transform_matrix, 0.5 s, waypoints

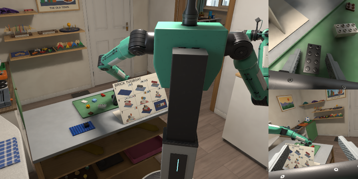R 429 -290 1396, 34 94 -7, 94 -34 -2, 110. L 420 492 827, -69 18 -70, 26 97 -1, 56. Base. Camera -1009 79 1700, 87 16 -46, 18 -98 -1
right matrix: 0.046 0.939 0.342 0.429 0.059 -0.344 0.937 -0.290 0.997 -0.023 -0.071 1.396; gripper: 0.110
left matrix: -0.671 0.261 -0.694 0.420 0.188 0.965 0.182 0.492 0.717 -0.008 -0.697 0.827; gripper: 0.056
base: 0.000 0.000 0.000

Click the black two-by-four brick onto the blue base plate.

right matrix: 0.045 0.939 0.342 0.429 0.058 -0.344 0.937 -0.289 0.997 -0.022 -0.070 1.396
left matrix: -0.672 0.262 -0.693 0.420 0.187 0.965 0.183 0.493 0.717 -0.007 -0.698 0.827; gripper: 0.021
